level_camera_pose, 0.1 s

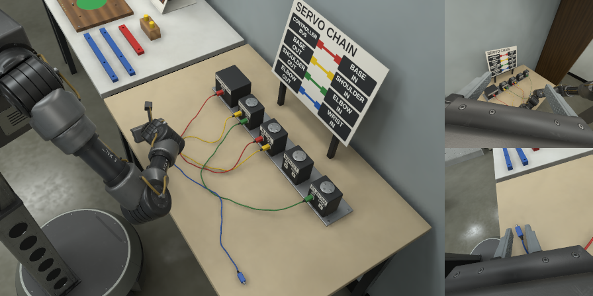R -276 1137 991, -35 64 68, 89 0 46, 26. L -399 546 1113, 91 29 -29, -32 5 -95, 110. Camera 1199, 0 78 62, 100 0 0
R431784498465564568589500546026 L400636528591529471468505405110

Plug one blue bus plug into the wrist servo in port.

R429786499460564566585500552026
